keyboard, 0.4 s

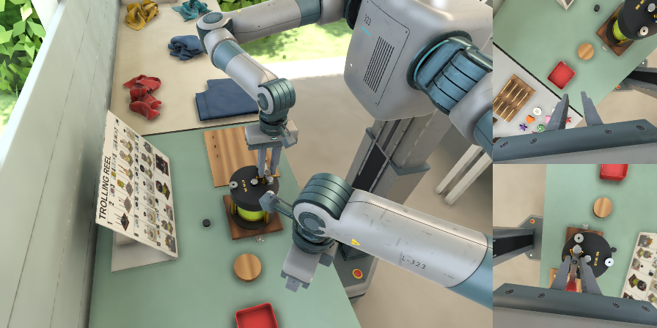R 81 663 572, 0 100 0, -97 0 -22, 23. L 121 609 242, 0 100 0, 44 0 90, 31. Base. Camera 874, 2 74 67, 100 -3 0

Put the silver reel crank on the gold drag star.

R> f7 x22
